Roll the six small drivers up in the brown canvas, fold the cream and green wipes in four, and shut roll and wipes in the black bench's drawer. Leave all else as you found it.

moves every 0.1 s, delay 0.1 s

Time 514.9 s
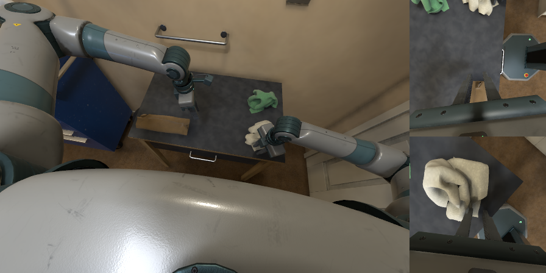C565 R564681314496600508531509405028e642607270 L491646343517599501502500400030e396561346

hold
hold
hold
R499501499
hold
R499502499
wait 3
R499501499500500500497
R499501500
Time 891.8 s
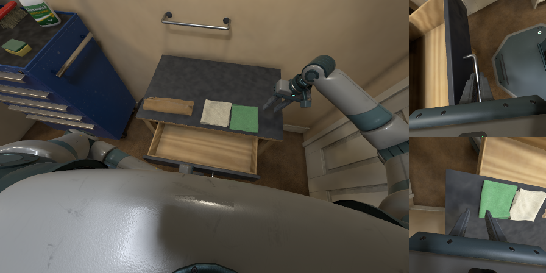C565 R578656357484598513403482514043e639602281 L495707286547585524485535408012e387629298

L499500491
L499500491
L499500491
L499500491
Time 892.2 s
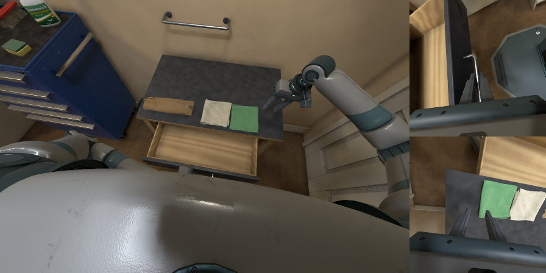C565 R578656357484598513403482514043e639602281 L495707283547585524485535408012e387630297

L499500491
L499500491
L499500491
L499500491
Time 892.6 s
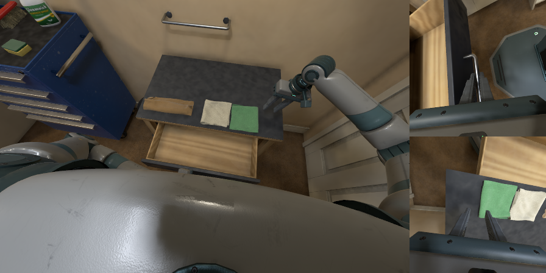C565 R578656357484598513403482514043e639602281 L494707281547585524485535408012e386630295

L499500491
L499500491
L499500491
L499500490e502501500
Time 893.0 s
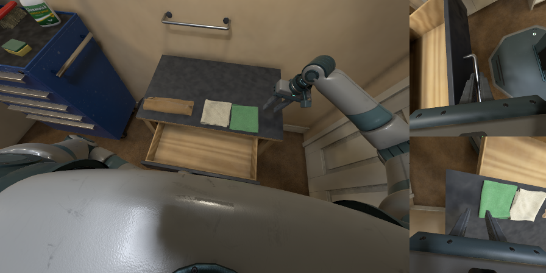C565 R578656357484598513403482514043e639602281 L494707279547585524485535408012e386631294

L499500490e502501500
L499500491
L499500491
L499500491
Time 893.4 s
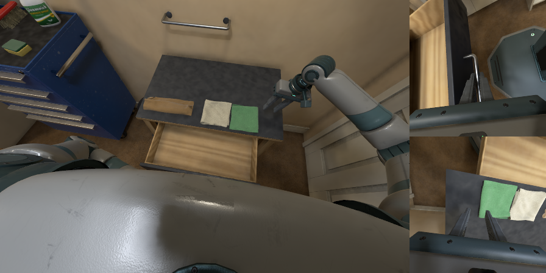C565 R578657357484598513403482514043e639602281 L493707276547585524485535408012e386632293

L499500491
L499500491
L499500491
L499500491
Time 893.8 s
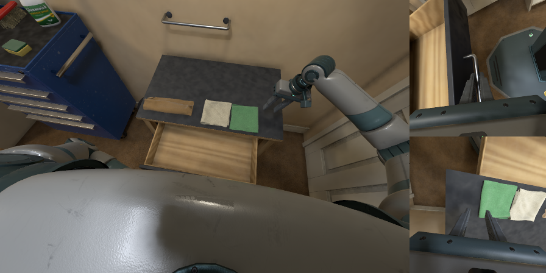C565 R578657357484598513403482514043e639602281 L493707273547585524485535408012e386633291

L499500491
L499500491
L499500491
L500500492
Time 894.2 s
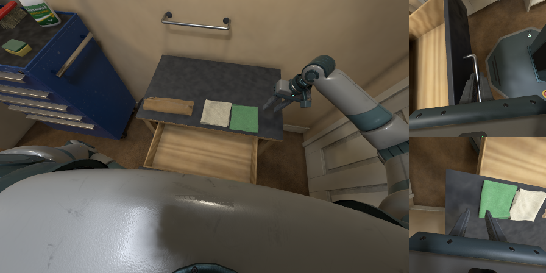C565 R578657357484598513403482514043e639602281 L493707271547585524485535408012e386633289

L500500493
hold
hold
hold
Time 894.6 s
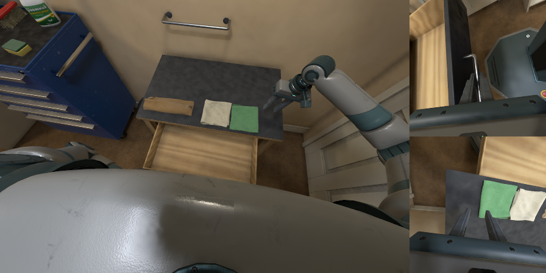C565 R578657357484598513403482514043e639602281 L492707269547585524485535407012e386634288

L500499499500500500500
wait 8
L500499499500500500514
hold
hold
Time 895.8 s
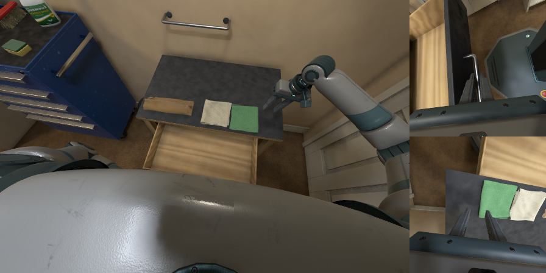C565 R578657358484598513403482514043e639602281 L492707269547585524485535407025e386634288

L499500500
L498498499
L495492497
L491483494499501499500
L488474492497501496500
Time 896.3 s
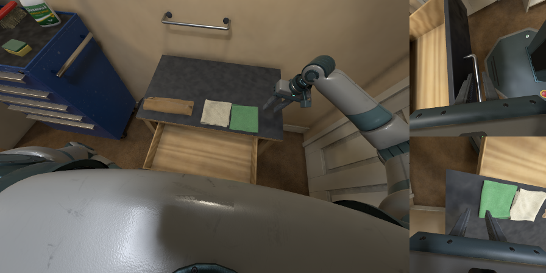C565 R578657358484598513403482514043e639602281 L492706269547585524485535407026e385634288

L487471493494502492500
L490472495491503488500
L493475497489503485500
L495476499488504483500e464459511
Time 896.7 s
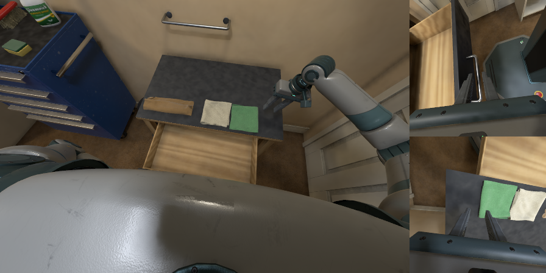C565 R578657358484598513403482514043e639602281 L488696267555582517485529405026e373623289

L496477499487504482500e466459510
L496476500486504481500e469460507
L496476504486505483500e475462510
L497475515488507488500e485461524
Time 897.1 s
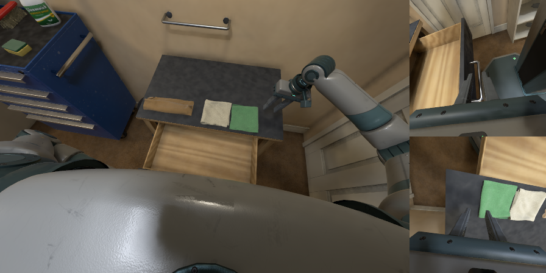C565 R578656358484598513403482514043e639602281 L487688267571570502486517403026e363610292

L500475527490510493503e498460542
R499501499 L503479536493511500500e511461556
R498503499499500500500 L504483540495511505500e522461564
R497505499 L505486541497511508500e531459568
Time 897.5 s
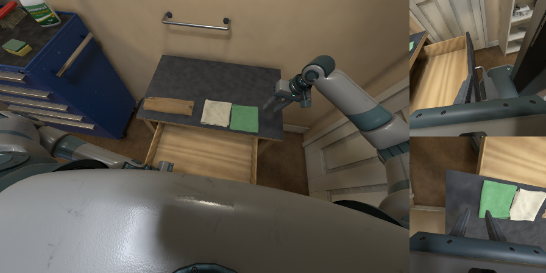C565 R578657358484598513403482514043e639602282 L487681276575565487477508403029e364598307

R495506498498500499500 L505487542499512509500e538453570
R494508498498500499500 L505487544501513510500e545446571
R493510498497499499500 L505487544504515510500e552441569
R493512498497500499500 L504488542507517509504
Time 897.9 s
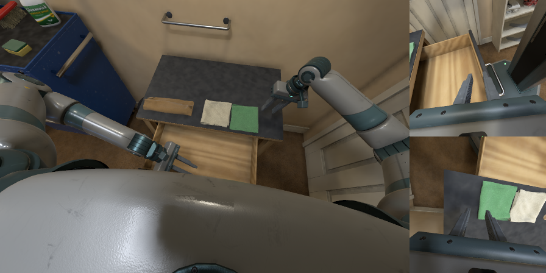C565 R576659357485598511403483515043e637604283 L488677290566571477463504407029e377582329

R492512497497500499500 L504489537510519507500
R491511497497500499500 L503490532512519505500
R491511497497500498500 L503491529513519504500
R492512498497500498500 L502492528513518503500e547454526
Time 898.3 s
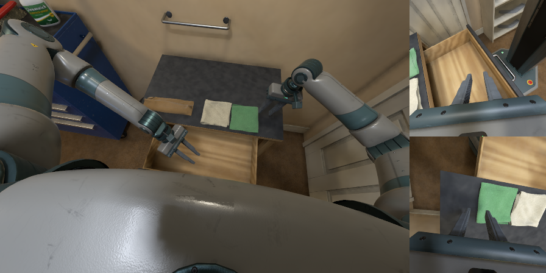C565 R573663356486599507402485515043e635605284 L489673301556578472446509416033e390566342

R492512498497499499500 L503491528513518503500e540461519
R493511498498499499500 L503491527513518503504e532468513
R494510498498500499500 L503492527513519503500e529470511
R495508498 L504491527513519502500e527471509
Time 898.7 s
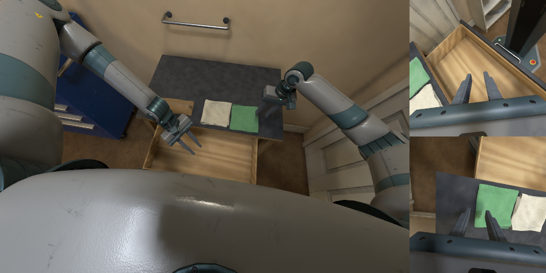C565 R571668356487599504402487515043e631607287 L490670312546585474427520434037e405550350

R496508498 L504491528513519502500e526474507
R497507499499500500500 L504492528513518502500e525475506
R498506499 L504491527513518502500e525475505
R499506499 L504491528513518502504e525477504
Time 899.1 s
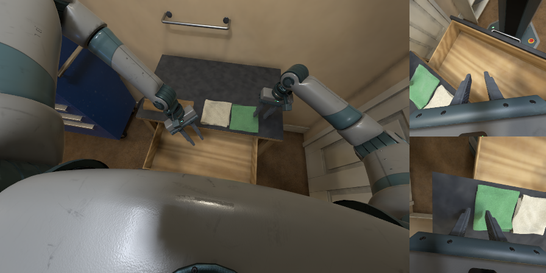C565 R569670356488599502402487515043e630609287 L492667322539589478415526455037e413542352

R500506499 L503491528513518502500e523478503
R500505499 L504491528513518502504e519482502
R499505499 L504490529514518503500e513487501
R499505499 L504491529514518503500e508493500
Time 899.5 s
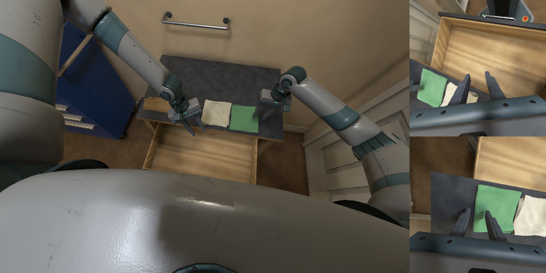C565 R569673356488599502402488515043e629610287 L493665332533593484407529479042e419535353

R499505499 L504490529513518502500e504494500
R499505499 L504491530513518502500e501499500
R499505499 L505496538512516504500e500508501
R500506499 L507503547510513506503e501523503
